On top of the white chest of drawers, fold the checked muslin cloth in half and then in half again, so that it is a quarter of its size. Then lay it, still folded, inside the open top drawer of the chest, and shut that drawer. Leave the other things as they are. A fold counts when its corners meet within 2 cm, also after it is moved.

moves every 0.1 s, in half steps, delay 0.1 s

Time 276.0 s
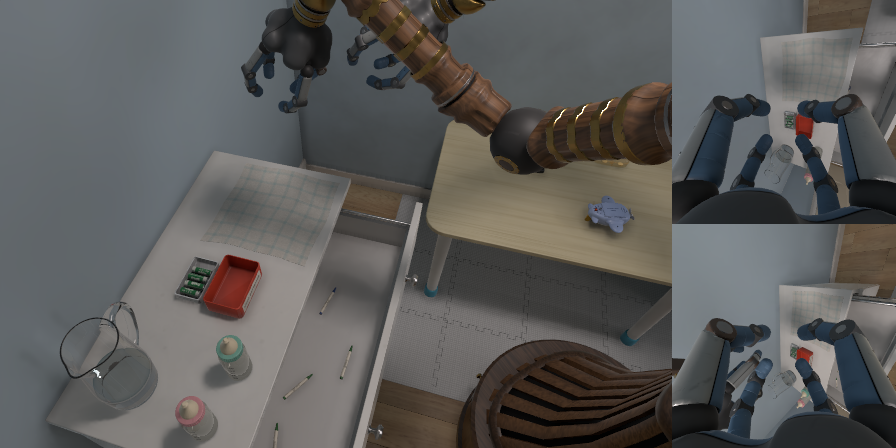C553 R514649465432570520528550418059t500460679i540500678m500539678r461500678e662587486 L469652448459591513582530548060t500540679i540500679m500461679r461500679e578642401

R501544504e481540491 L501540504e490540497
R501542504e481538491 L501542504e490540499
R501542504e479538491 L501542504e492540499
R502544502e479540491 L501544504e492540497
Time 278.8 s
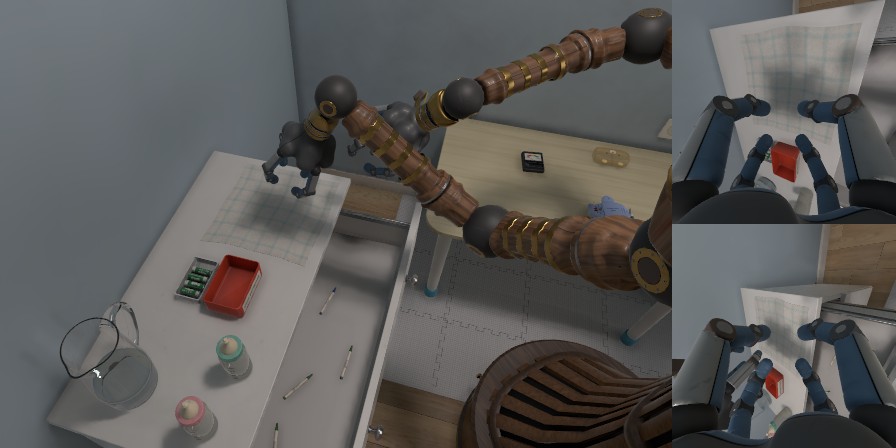C553 R514712465432570520528550418059t500460679i540500678m500539678r461500678e662650486 L469715448460591513583530548060t500540679i540500679m500461679r461500679e578705401

R499544504e483538491 L499542504e492540497
R499544504e483538491 L502544502e492540497
R502544502e485538492 L502544502e494540497
R502540502e485536494 L502540502e492538499
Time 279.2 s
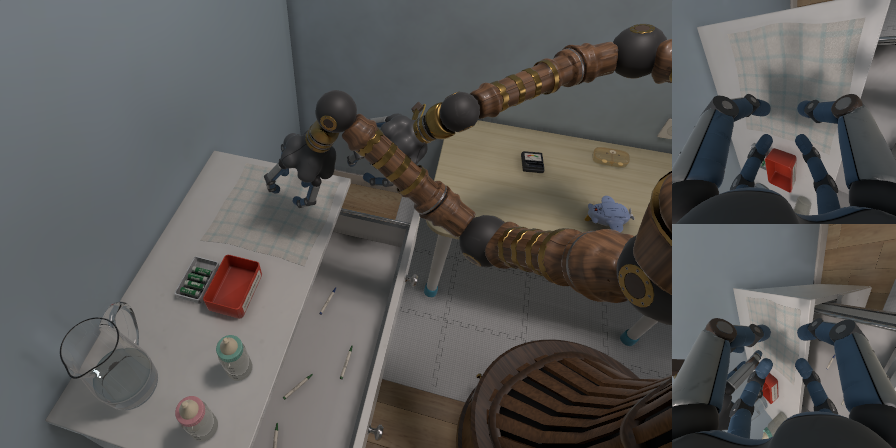C553 R514721465432570520528550418059t500460679i540500678m500539678r461500678e662659486 L469724448460591513583530548060t500540679i540500679m500461679r461500679e578714401

R502540502e485536494 L502538502e492538499
R502538502e485536494 L500538502e492538499
R502534502e485534494 L500534502e492536501
R499528504e485526494 L502528502e492530501
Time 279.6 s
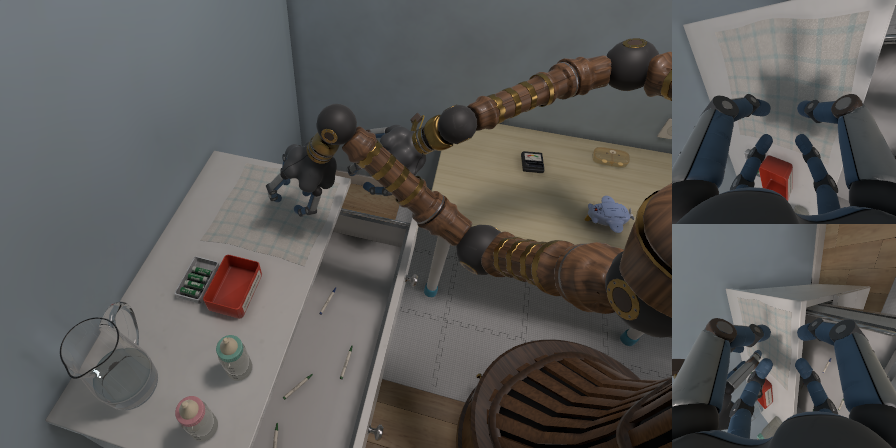C553 R514729465432570520528550418059t500460679i540500678m500539678r461500678e662667486 L469732448459591513583530548060t500540679i540500679m500461679r461500679e578722401

R499522504e485518494 L501520504e492520499
R502514502e485510494 L499514504e492512497
Re483506491
hold
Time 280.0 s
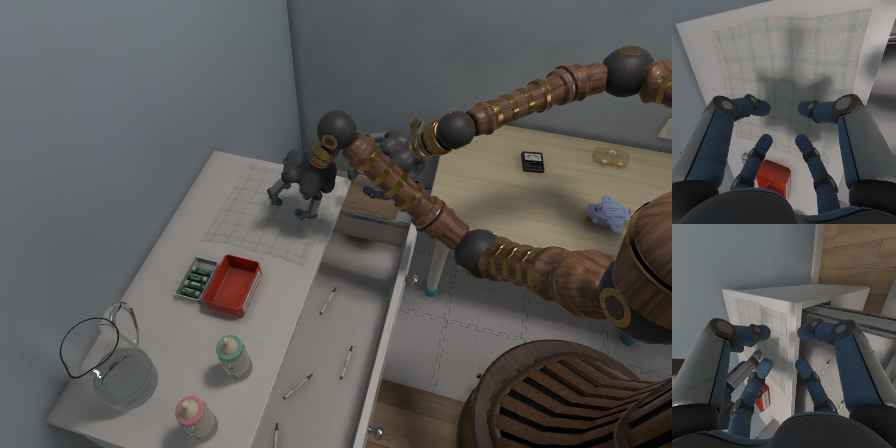C553 R514732465432570520528550418059t500460679i540500678m500539678r461500678e662672486 L469735448459591513582530548060t500540679i540500679m500461679r461500679e577727402

hold
hold
L500518500
L500534500
L500548500
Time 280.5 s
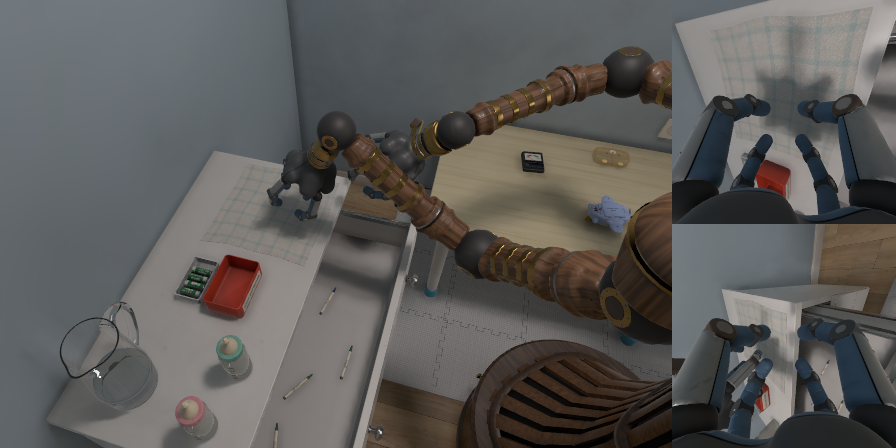C553 R514732465432570520528550418059t500460679i540500678m500539678r461500678e662673486 L469736448459591513583530548060t500540679i540500679m500461679r461500679e578728401

L500554502500500498500
L500542502
L502526502
L502512502
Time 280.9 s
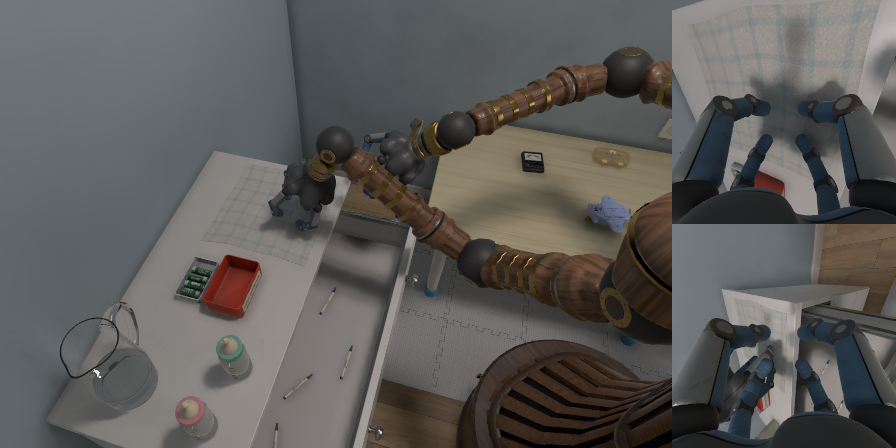C553 R514732465432570520528550418059t500460679i540500678m500539678r461500678e662673486 L469746448460591513583529548059t500539679i540500679m500461679r461500679e579731398

hold
hold
L508508497500498502500t500503501
L517508494t500504502r499501501
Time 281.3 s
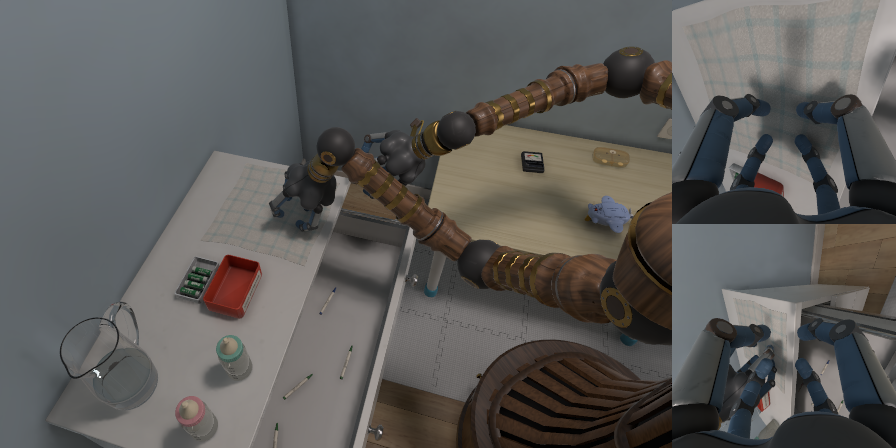C553 R515732465432570520528550418059t500460679i540500678m500539678r461500678e662673486 L469746448460591513583529548057t500538678i540500679m500461679r461499678e579731398

L529506492498498500500r498501501
L538506489498498500500t500505502r497502501
L542508488498496500500t500505502
R500504502 L540506490t500506502
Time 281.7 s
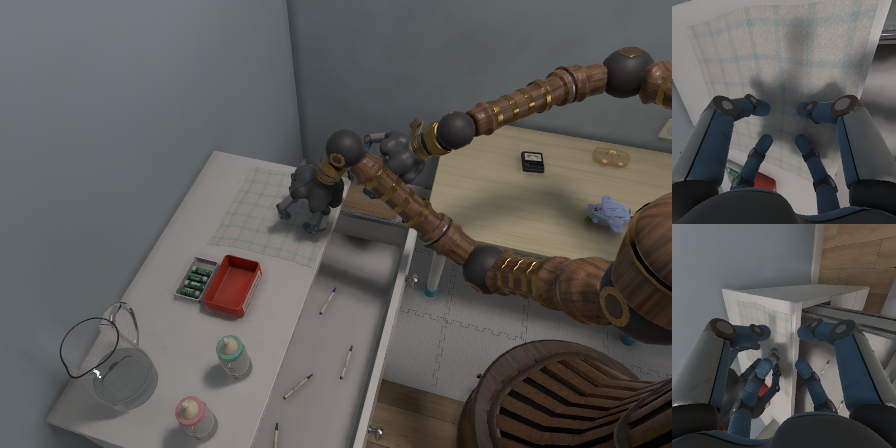C553 R514732465432570520528550418059t500460679i540500678m500539678r461500678e662673486 L475746446460591513582529550057t500538678i540500679m500461679r461499679e583734395

R498510502 L527498492499498504500r497501501
R496516501501498504500 L516488490501500506500
R496522501501498506500 L508484459501500508500r500499500
R496528499501500508500 L505484424503500508500t500498499
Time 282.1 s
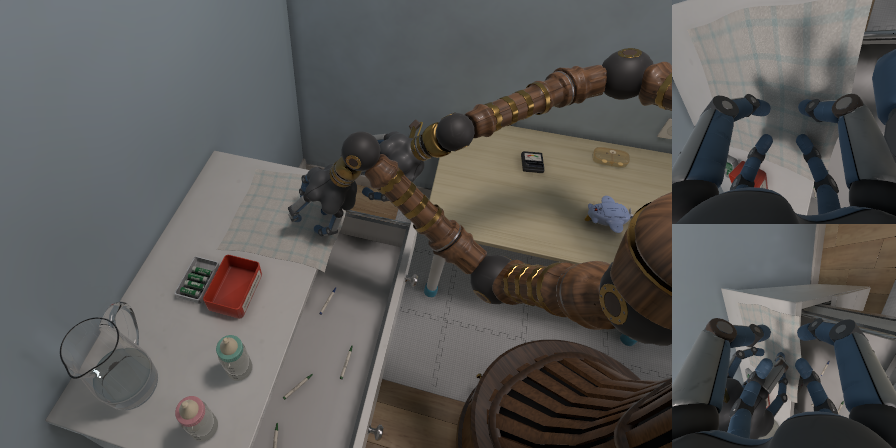C553 R514733465431570520528551418059t500460679i540500678m500539678r461500678e662674486 L481745444458590512580531551062t500542680i540500679m500461679r459501679e587738391

R494530499503500508500 L506490404502500510500t500497499
R494530497503500508500 L510496404502500512500t500497499
R494528499503500508500 L523502429504500517500r501500500e533542414
R496526501503500508500 L535504455507500523500e542544395
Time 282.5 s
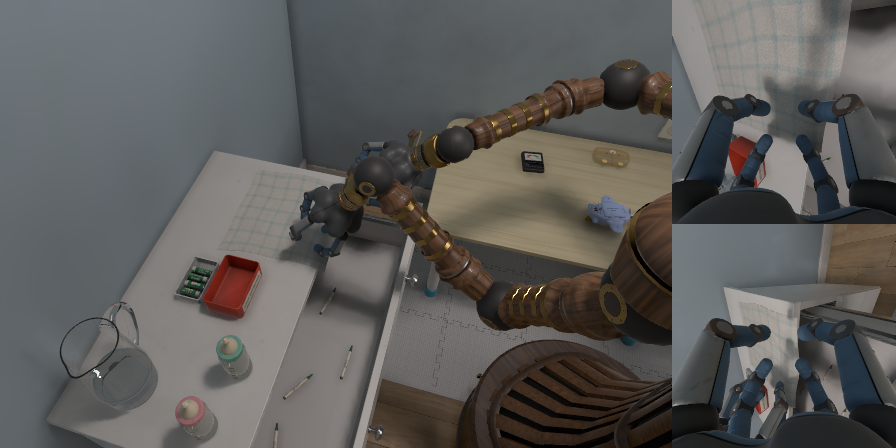C553 R512739464427565521525554420059t500460679i540500678m500539678r461500678e663680484 L482741424450585515577537552060t500541679i540500679m500461679r459500679e590746377

R496524501501500508500 L539504469506498527500
R496524499501500506500 L536508475506498527500
R494522499501500506500 L533512479506500527500
R494524499501500506500 L529526484506500527500
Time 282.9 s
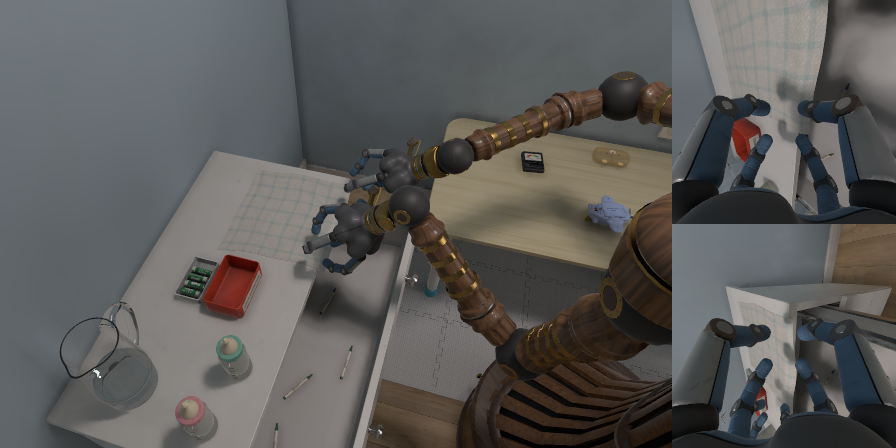C553 R511744464424561522522556420059t500460679i540500678m500539678r461500678e664687482 L489741415434573519569548555060t500540679i540500679m500461679r460500679e598755351

R496524499501500506500 L525540492506500525500e509504356
R498526502503500508500 L521548497507502523500e512496374
R500536502503500508500 L514550500506502517500e512494405
R500542502501500508500 L504546503504502511500
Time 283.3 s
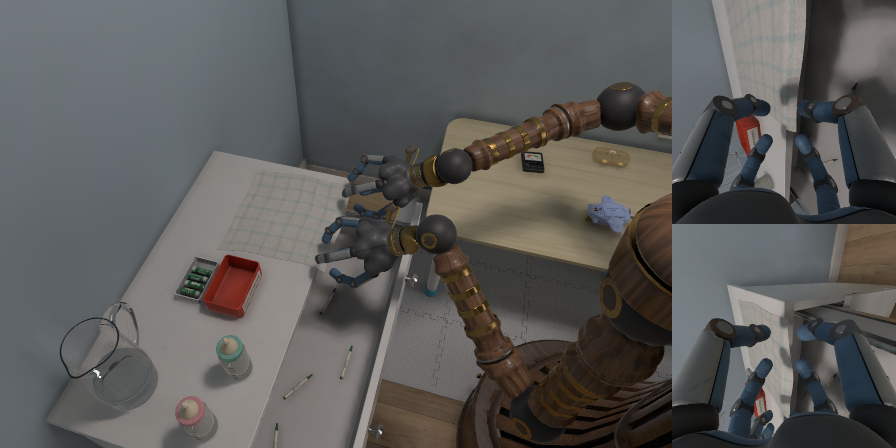C553 R509748463420556522519558421059t500460679i540500678m500539678r461500678e665693480 L494748412421558522558558557060t500540679i540500679m500461679r460500679e600756322

R489532506 L491534507
R478516509 L479518507500500502500
R470506512 L470506510
R470502512 L468502509
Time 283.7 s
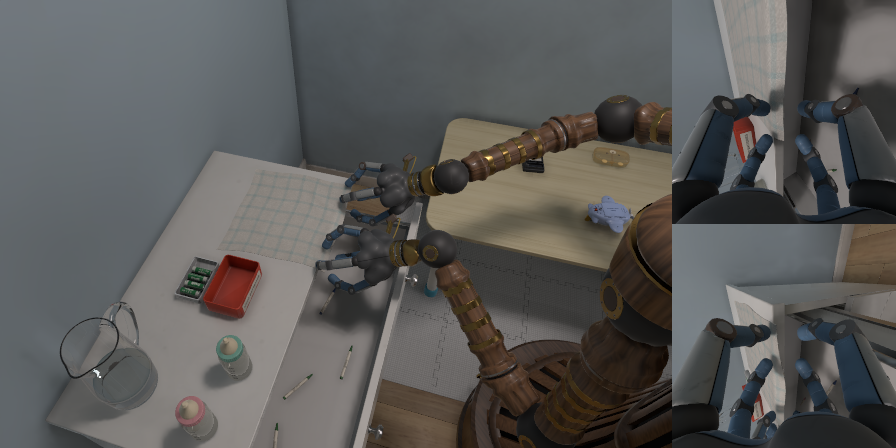C553 R508754464418553522517559421059t500460679i540500678m500539678r461500678e664698476 L493754413419553524555559558060t500540679i540500679m500461679r460500679e601756316

R481500505 L480500509
hold
hold
hold
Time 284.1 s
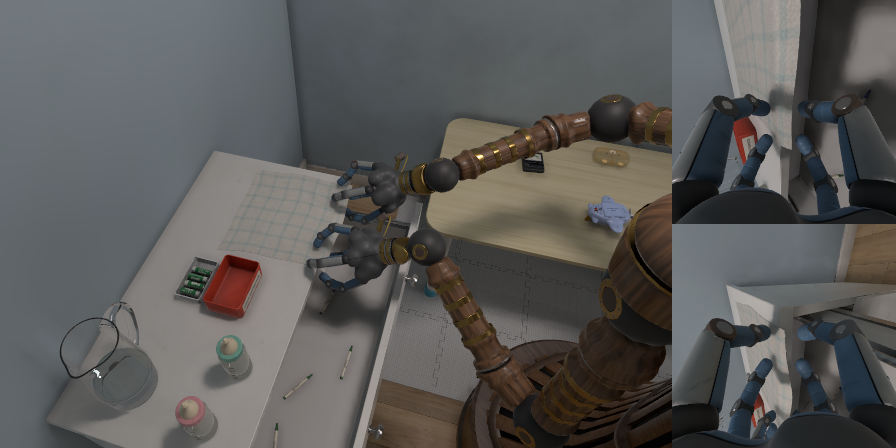C553 R502754465419554522517559421059t500460679i540500678m500539678r461500678e660696475 L488754414418553523555560558060t500540679i540500679m500461679r460500679e601756320

R501504504
hold
hold
hold
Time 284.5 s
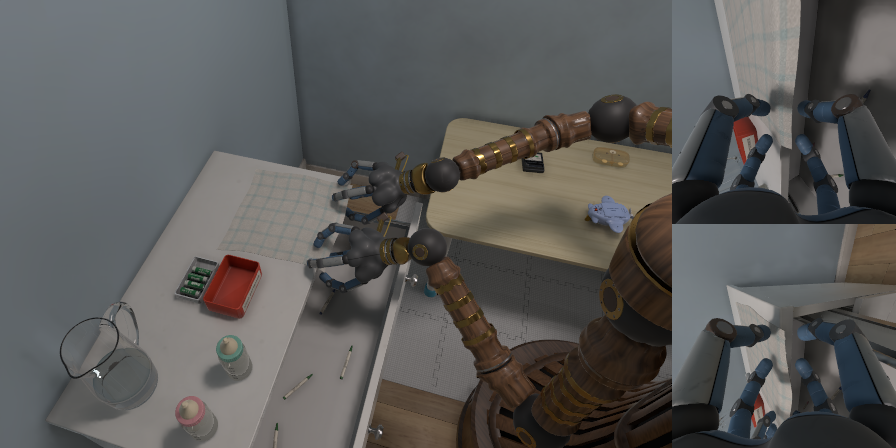C553 R503754465419553523517559421059t500460679i540500678m500539678r461500678e660696475 L488754414418553523555560558060t500540679i540500679m500461679r460500679e601756320

R502510502 L500508500
R502516502502500500500 L500514500
R500514500 L502514502
R500510500
R504506501498502500500
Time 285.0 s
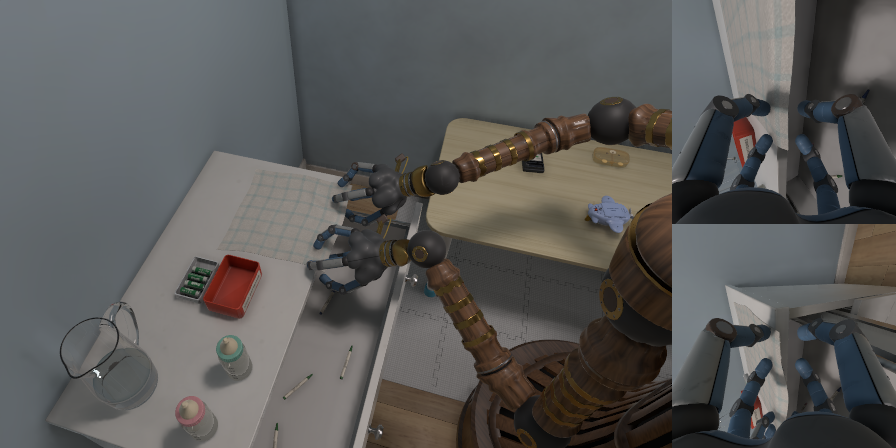C553 R503756465418553523517560422059t500460679i540500678m500539678r461500678e660698474 L488756414418553523555560558060t500540679i540500679m500461679r460500679e601756319

R508506501498504500500
R508506501500504500500
R508504501500504500500
R504498501t500502499r500501500 L499496504
